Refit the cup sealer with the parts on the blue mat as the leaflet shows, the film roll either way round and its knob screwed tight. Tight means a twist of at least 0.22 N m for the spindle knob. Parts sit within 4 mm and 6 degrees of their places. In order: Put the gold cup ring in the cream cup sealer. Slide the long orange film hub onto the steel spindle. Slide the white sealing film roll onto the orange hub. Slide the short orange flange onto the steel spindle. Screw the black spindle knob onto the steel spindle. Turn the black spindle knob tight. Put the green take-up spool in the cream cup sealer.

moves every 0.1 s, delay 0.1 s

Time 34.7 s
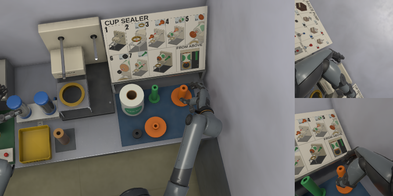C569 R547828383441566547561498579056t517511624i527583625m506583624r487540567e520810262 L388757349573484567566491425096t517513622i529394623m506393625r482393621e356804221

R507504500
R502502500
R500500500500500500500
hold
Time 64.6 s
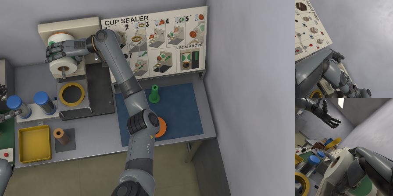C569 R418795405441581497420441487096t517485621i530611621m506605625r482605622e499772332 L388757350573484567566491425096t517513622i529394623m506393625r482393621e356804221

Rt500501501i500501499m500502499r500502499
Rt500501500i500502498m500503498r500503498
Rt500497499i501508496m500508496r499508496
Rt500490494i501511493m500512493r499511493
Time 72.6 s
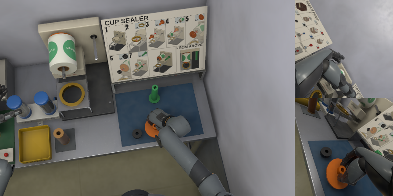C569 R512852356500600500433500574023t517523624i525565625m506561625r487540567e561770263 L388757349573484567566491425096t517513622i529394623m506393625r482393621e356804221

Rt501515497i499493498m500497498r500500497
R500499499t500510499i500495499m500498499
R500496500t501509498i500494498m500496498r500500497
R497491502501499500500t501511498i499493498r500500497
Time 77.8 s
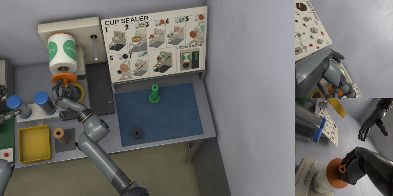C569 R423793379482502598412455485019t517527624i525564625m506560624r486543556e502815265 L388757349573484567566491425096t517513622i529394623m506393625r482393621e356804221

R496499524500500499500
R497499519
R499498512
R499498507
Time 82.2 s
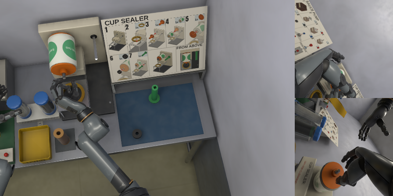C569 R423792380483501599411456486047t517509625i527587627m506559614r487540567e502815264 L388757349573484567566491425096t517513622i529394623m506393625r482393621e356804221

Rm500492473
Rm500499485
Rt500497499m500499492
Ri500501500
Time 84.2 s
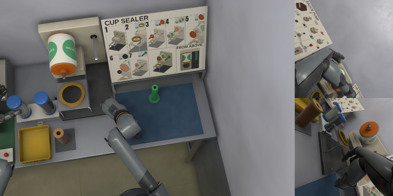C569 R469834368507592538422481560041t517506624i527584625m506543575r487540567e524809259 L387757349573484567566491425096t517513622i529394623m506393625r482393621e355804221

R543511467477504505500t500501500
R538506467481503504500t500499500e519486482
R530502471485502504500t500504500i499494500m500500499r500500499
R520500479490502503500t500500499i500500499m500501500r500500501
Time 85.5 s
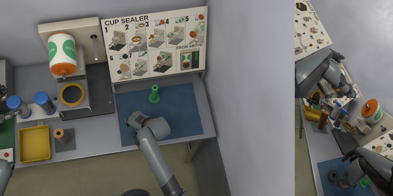C569 R491840349500600500427500569039t517508624i527584625m506544575r487540567e537800250 L388757349573484567566491425096t517513622i529394623m506393625r482393621e356804221

R501527501
R501528501
R500524501
R500518500
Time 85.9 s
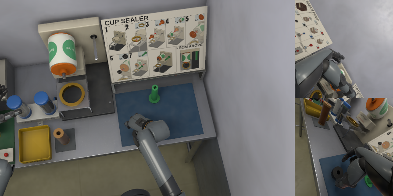C569 R491851349500600500427500569039t517508624i527584625m506544575r487540566e535801250 L388757349573484567566491425096t517513622i529394623m506393625r482393621e356804221

R500511499
R501506500
R501503500
R500501500
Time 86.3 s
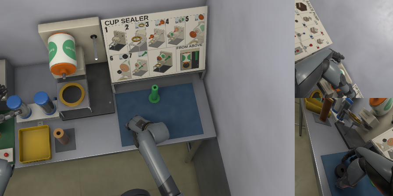C569 R491857349500600500427500569039t517508624i527584625m506544575r487540566e534801250 L388757349573484567566491425096t517513622i529394623m506393625r482393621e356804221

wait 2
Rt500502500i500496500
hold
Ri500495500
Ri500495500
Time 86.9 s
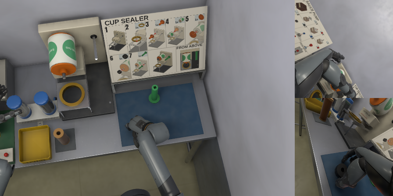C569 R491857349500600500427500569036t517509624i527581625m506544575r487540566e534802250 L388757349573484567566491425096t517513622i529394623m506393625r482393621e356804221

Rt500501500i500495500
Rt500502500i500495500
Ri500494500
Rt500503500i500494500
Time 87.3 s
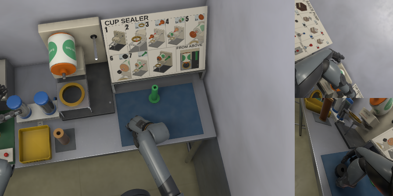C569 R491857349500600500427500569032t517511624i526575625m506544575r487540566e534802249 L388757349573484567566491425096t517513622i529394623m506393625r482393621e356804221

Rt500503500i500494500
Rt500504500i500494500
Rt500505500i500494500
Rt500503499i500497499
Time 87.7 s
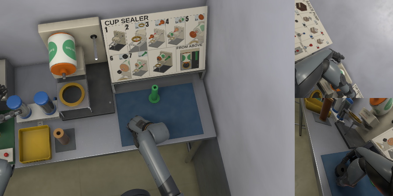C569 R491857349500600500427500569026t517513624i525568625m506544575r487540566e534802249 L388757349573484567566491425096t517513622i529394623m506393625r482393621e356804221

Rt500509498i499491497m500500498r500500498
Rt501515497i499486495m500500497r500500497
R500498500t502517498i499485495m500500497r500500497
R500495500t503517498i499484495m500500497r500500497
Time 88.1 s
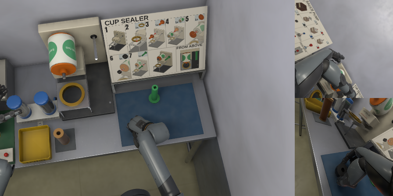C569 R491857349500600500427500569023t516515623i525566625m506544574r487540565e534802249 L388757349573484567566491425096t517513622i529394623m506393625r482393621e356804221

R498490502502499501500t503517498m500500497r500500497
R494485505505497503500m500500497r500500497
R487481509510494505500m500500497r500500497
R479478514516492508500
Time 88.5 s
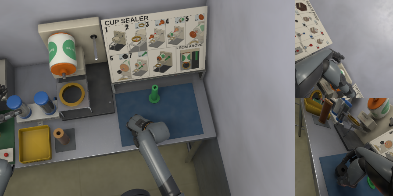C569 R490853350498600503426496567023t515515623i525566625m506544570r487540561e535801249 L388757349573484567566491425096t517513622i529394623m506393625r482393621e356804221

R473477518522491510500t504517498m500500497r500501498e495503497
R468477521526490511500e493505498
R464475521528491510500m500500497r500501498
R462473520529494509500
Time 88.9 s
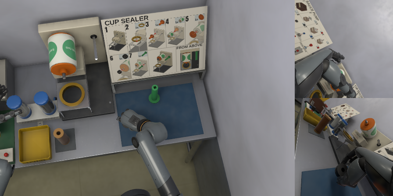C569 R478843359483593532420468551023t516515624i525566625m506544566r487541558e533802249 L388757349573484567566491425096t517513622i529394623m506393625r482393621e356805221

R459470518529496508500
R457468517529498507500m500501499r500501499
R456466515529500505500
R456465513529501504500
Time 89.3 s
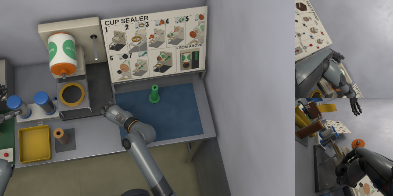C569 R460830368470570565423442526023t516515624i525566625m506544564r487542557e530805251 L388757349573484567566491425096t517513622i529394623m506393625r482393621e356804221

R457463510528503502500
R457461508527505501500
R457459506526506501500
R458460504524507500500
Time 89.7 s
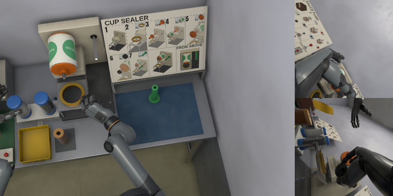C569 R442812374472536589425434504024t516515624i525566625m506545564r486542556e521809255 L388757349573484567566491425096t517513622i529394623m506393625r482393621e356805221

R463464502521507499500
R470469501517506499500
R479478500512504499500
R487487500507503500500
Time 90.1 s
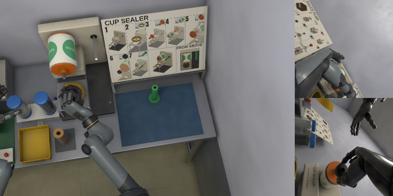C569 R426796375482507598424435491024t516515624i525566625m506545564r486542556e507814258 L387757349573484567566491425096t517513622i529394623m506393625r482393621e356805221

R494493500504501500500
hold
R500500500500500500500
hold
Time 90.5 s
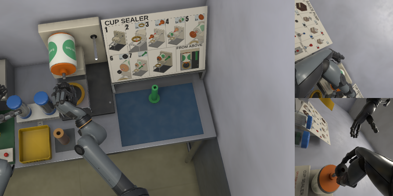C569 R423792375484500599424437487024t516515624i525566625m506545564r486542556e504814260 L388757349573484567566491425096t517513622i529394623m506393625r482393621e356804221

hold
R500500501
R500500503e503500504
R500500505
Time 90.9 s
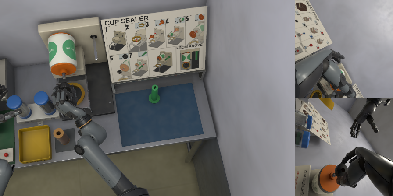C569 R423792375484500599424436488024t516515624i525566625m506545564r486542556e503814260 L388757349573484567566491425096t517513622i529394623m506393625r482393621e356804221

R500500505
R500500505
R499500506
R499500506
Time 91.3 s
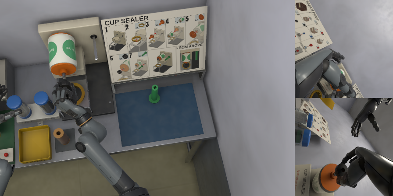C569 R423792377484500599424436488024t516515624i525566625m506545564r486542556e504814262 L388757349573484567566491425096t517513622i529394623m506393625r482393621e356805221

R500500506500501500500
R500500505
R500500504
R500500503
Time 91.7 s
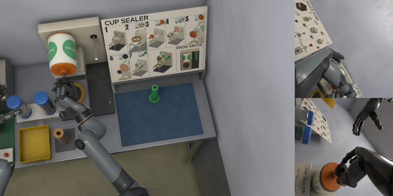C569 R423792380485500599424436489024t516515624i525566625m506545564r486542556e503815264 L388757349573484567566491425096t517513622i529394623m506393625r482393621e356805221

R500500503
R500500503
R500500504
R499500505
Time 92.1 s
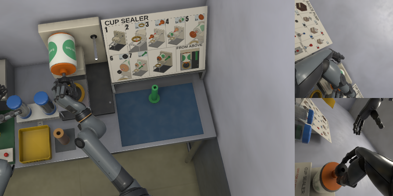C569 R422792381485500599424436488023t516516624i525566625m506545564r486542556e503815266 L388757349573484567566491425096t517513622i529394623m506393625r482393621e356805221

R499500506
R500500506
R500500505
R500500504
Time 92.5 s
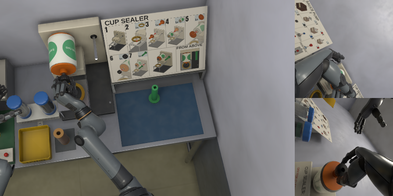C569 R422792384485500599424436488023t516516624i525566625m506545564r486542556e502814268 L388757349573484567566491425096t517513622i529394623m506393625r482393621e356805221

R501500499
hold
hold
hold
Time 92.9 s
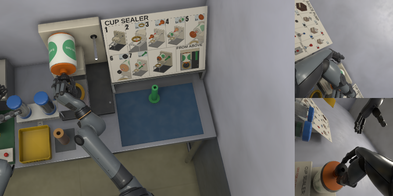C569 R422792384485500599424436488023t517516624i525566625m506545564r486542556e502815268 L388757349573484567566491425096t517513622i529394623m506393625r482393621e356805221

hold
hold
R502500501496500521500
R503500501493500543500
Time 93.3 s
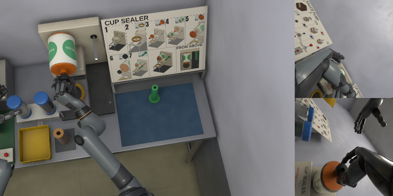C569 R422792384485500599424436488023t517516624i525567625m506545564r486542556e502814268 L388757349573484567566491425096t517513622i529394623m506393625r482393621e356805221

R504501501492500552500
R504502502493501549500e490499518
R503502501495501531500e492499513
hold
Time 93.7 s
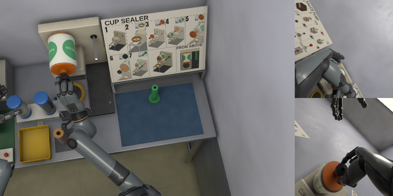C569 R423792384484500599481402497023t516516624i525567625m506545564r486542556e502814275 L388757349573484567566491426096t517513622i529394623m506393625r482393621e356805221

hold
hold
R501500500500500500500
hold
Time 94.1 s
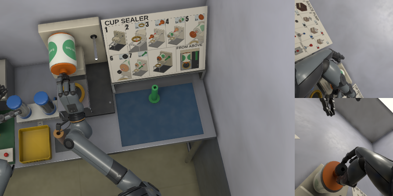C569 R423792384485500599491400499023t517516624i525567625m506545564r486542556e501813277 L388757349573484567566491425096t517513622i529394623m506393625r482393621e356805221

hold
hold
Rt503514498i499485496
Rt501506500i499494499
Rt500499500i500501500
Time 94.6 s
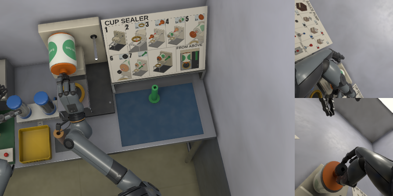C569 R423792384484500599491400499023t517516624i525567625m506545564r486542556e501813277 L387757349573484567566491425096t517513622i529394623m506393625r482393621e356805221

hold
Rt500498500i500501500
Rt500498500i500501500
Rt500496500i501504500m500500501r500500501
Rt500493499i501513499m500499505r500499505
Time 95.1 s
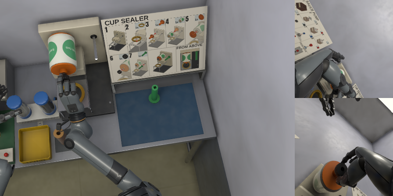C569 R424792384485500599491400499027t517514624i526570625m506545564r486542556e501814277 L388757349573484567566491425096t517513622i529394623m506393625r482393621e356805221

Rt500496500m500500506r500497506
Rt499500500i501507500m500500506r500498507
R499500500500500499500t500502500i500501500m500500506r500499505
R498500500503500482500t500502500r500500504
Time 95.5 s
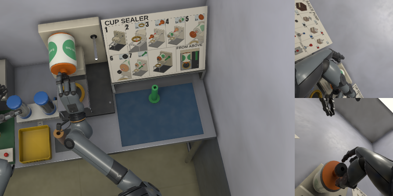C569 R424792384485500599491400499038t517509624i527582625m506544570r487540562e501814276 L388757349573484567566491425096t517513622i529394623m506393625r482393621e356805221

R498500500506500461500m500500503
R502510500508500450500t500501500
R506521499508500449500
R518507501506500464500
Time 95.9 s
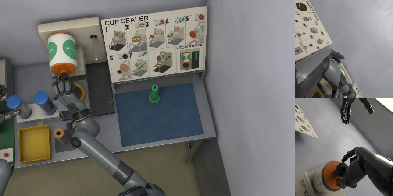C569 R423794384485500599447415492035t517511624i527581625m506544574r487540566e507813274 L388757349573484567566491425096t517513622i529394623m506393625r482393621e355804221

R529482504
R512471503501500497500i499494500
R481477498i499489500
R461498495
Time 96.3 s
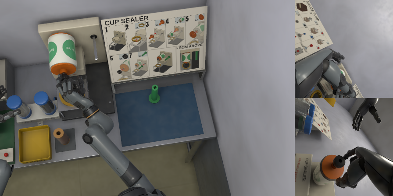C569 R429790385485500599423437488037t517511624i527584625m506544575r487540566e509813269 L387757349573484567566491425096t517513622i529394623m506393625r482393621e355804221

R458522494i500499500
R486530498i500501500e515497513
R521522503t504509500e541493515 L499500500
R543501506t502504500e543492505
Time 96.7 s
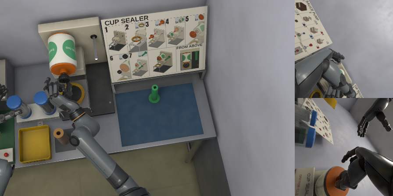C569 R416795383485499599423437488037t516508623i527580625m506544575r487540566e501814270 L387757349573484566566491425096t517513622i529394623m506393625r482393621e356804221

R542478505t500501500e525495495
R514469502
R480478497i499489500 L501500499
R459498495
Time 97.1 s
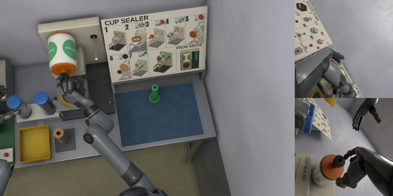C569 R429790385485500599423437488036t517512623i527584625m506544575r487540566e509813269 L387757349573484567566491425096t517513622i529394623m506393625r482393621e355804221

R458521495i500499500
R487530498i500501500
R522523503t505510501
R542502505 L499500500
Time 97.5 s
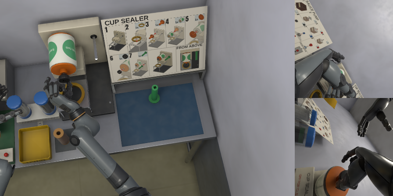C569 R417795383485499599423437488038t515508623i527580624m506544575r487540566e501814270 L388757349573484566566491425096t517513622i529394623m506393625r482393621e356805221

R541478505t501501500 L501499499
R513468502 L501499499
R480477497i499489501
R460498495
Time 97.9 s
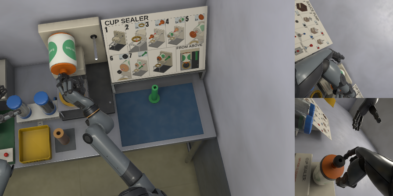C569 R429790385485500599423437488036t517512624i527585624m506544575r487540566e509813269 L387757349573484567566491426096t517513622i529394623m506393625r482393621e355804221

R458522495i500499500e480502506
R487530498t502502500e515498513
R522523503t504510501i500501500e541493514
R542502505t501504500e542492505
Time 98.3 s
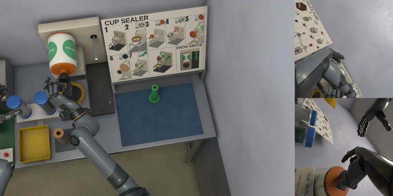C569 R417795383486499599423437488038t516508623i527580625m506544575r487540566e501815270 L388757349573484567566491425096t517513622i529394623m506393625r482393621e356805221

R541478505t500501500e524495495
R513468502e488504488
R480477497i499488500
R459498495
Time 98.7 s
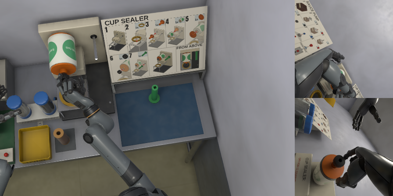C569 R429790385485500599423437488036t517512623i527585625m506544575r487540566e509813269 L388757349573484567566491425096t517513622i529394623m506393625r482393621e355804221

R458522496i500499500
R487530498i500501500
R522523503t505510501
R542502505i500501500e542492506
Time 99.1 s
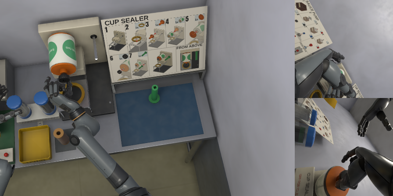C569 R417795383485499599423437488037t516508623i527580625m506544575r487540566e500815270 L388757349573484566566491425096t517513622i529394623m506393625r482393621e356805221

R541478505t500501500e526495496
R513468502e488503489
R480477497t499499500i499489500
R459498495
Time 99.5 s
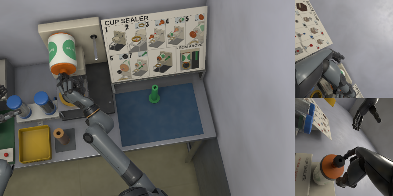C569 R429791385485500599423437488036t517512624i527585625m506544575r487540566e509813269 L388757349573484567566491425096t517513622i529394623m506393625r482393621e355804221

R458522495i500499500 L498501501
R487530498i500501500e514498512
R522523503t505510500e541494514
R542502506t502505500e542492506 L500499499
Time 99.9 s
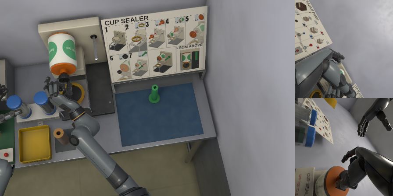C569 R417795384485499599423437488038t515508624i527580625m506544575r487540566e500814270 L388757349573484567566491425096t517513622i529394623m506393625r482393621e356805221

R541478505t501501500e525495495
R513468502e489503489 L501499499
R480478497t500499500i499489500
R459498495
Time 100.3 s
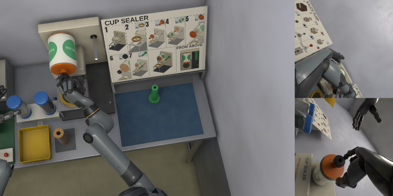C569 R429791385485500599423437488036t517512624i527585625m506544575r487540566e509813270 L387757349573484567566491426096t517513622i529394623m506393625r482393621e355804221

R458522495i500499500 L498501501
R487530498
R522522503t504510501e540494513
R542502505i500501500e542493505
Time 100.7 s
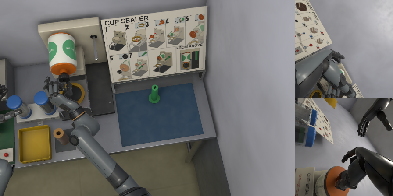C569 R416795384485499599423437488038t516508623i527580625m506544575r487540566e500814270 L387757349573484567566491425096t517513622i529394623m506393625r482393621e356804221

R542478505t500501500e525495496
R514468502e489503489
R480477497i499489501e457508487
R459499495e457507495
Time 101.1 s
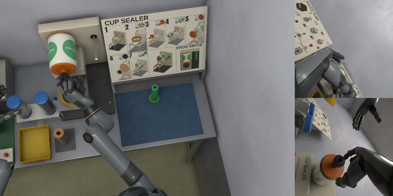C569 R429790385485500599423437488036t517512624i527585625m506544575r487540566e509813269 L388757349573484567566491425096t517513622i529394623m506393625r482393621e355804221

R457522495i500499500e480502506
R487530498e514498512
R522522503t504510501i500501500e540493513
R542502505e541492505
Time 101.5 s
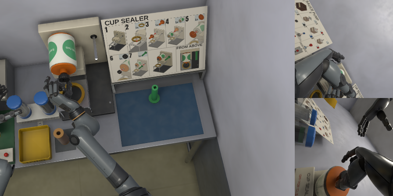C569 R416795384485499599423437488038t516508623i527580625m506544575r487540566e500815270 L387757349573484567566491425096t517513622i529394623m506393625r482393621e355805221

R541478505t500501500e524495495
R513469502e489503489
R480478497i499489500
R459498495
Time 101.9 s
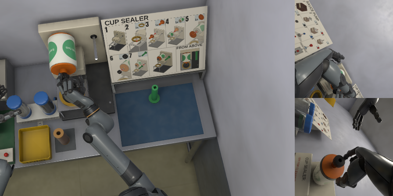C569 R429791386485500599423437488036t517512624i527584625m506544575r487540566e509813270 L388757349573484567566491425096t517513622i529394623m506393625r482393621e355804221

R458521495i500499500
R487530498i500501500e513498512
R522523503t505510501e540494514
R542502506e542493505
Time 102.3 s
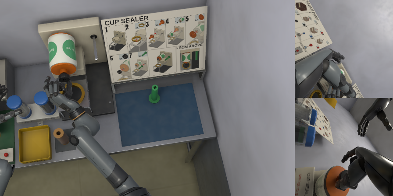C569 R416795384485499599423437488038t516508623i527580625m506544575r487540566e500814270 L388757349573484567566491425096t517513622i529394623m506393625r482393621e356804221

R542479505t500501500e526495496
R530475504e512497494
R516490501i499488500e506499496
Ri499490500e501500499
